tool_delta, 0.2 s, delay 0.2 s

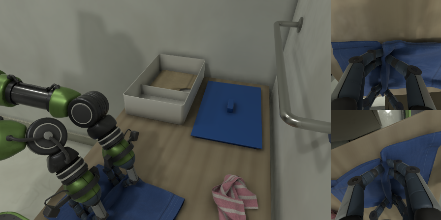R -183 554 331, 0 100 1, -84 0 54, 2, tips 0 -12 144, 12 7 146, -12 7 146. L -120 554 430, 1 100 1, 85 0 -53, 0, tips 0 6 142, 12 -11 146, -12 -12 146. Base. Camera 574, 0 58 81, 100 1 0

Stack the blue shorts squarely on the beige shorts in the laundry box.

R502500492500500500498t500531481i500474485m500474485 L501499493500500500499t500472482i500525487m500526486 B500500500
